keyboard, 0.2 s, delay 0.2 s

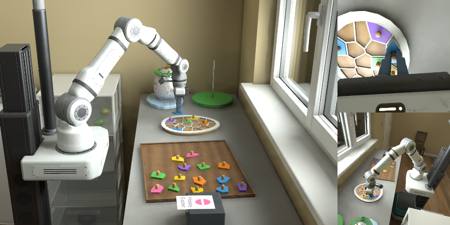R 52 744 2024, -1 100 -1, -7 1 100, 11. Camera 809, 0 35 94, 100 0 0

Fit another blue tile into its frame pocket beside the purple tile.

> f10 x11
